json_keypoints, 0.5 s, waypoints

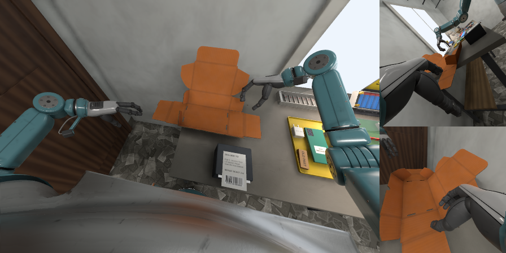R 547 -154 900, -39 26 -88, 68 73 -8, 45, tips 15 14 125, 21 74 125, 4 74 125. L 388 322 863, 22 -39 -89, -42 79 -45, 96, tips 16 12 123, 21 -104 125, 5 -107 125. Base. Camera 151 14 1303, 50 10 -86, 20 -98 0
{"right": {"points": [593.6, -185.6, 1005.6, 524.8, -178.1, 902.4, 568.7, -130.8, 896.9], "thumb": [15.4, 14.1, 124.8], "index": [21.3, 73.5, 125.3], "middle": [4.1, 74.2, 125.4]}, "left": {"points": [362.0, 369.4, 970.8, 363.7, 368.3, 837.5, 412.2, 276.6, 889.4], "thumb": [15.6, 12.5, 122.9], "index": [21.3, -104.3, 124.7], "middle": [4.5, -107.0, 125.0]}, "base": [0.0, 0.0, 0.000]}

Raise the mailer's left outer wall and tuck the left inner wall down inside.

{"right": {"points": [624.3, -233.9, 987.8, 550.9, -172.2, 910.4, 601.2, -151.2, 899.5], "thumb": [15.4, 20.9, 124.4], "index": [20.7, 72.4, 125.1], "middle": [4.1, 72.1, 125.4]}, "left": {"points": [327.0, 383.5, 939.8, 340.6, 365.0, 808.5, 393.1, 286.8, 876.2], "thumb": [15.5, 12.5, 122.7], "index": [21.4, -106.1, 124.5], "middle": [4.4, -106.8, 125.0]}, "base": [0.0, -0.1, 0.000]}
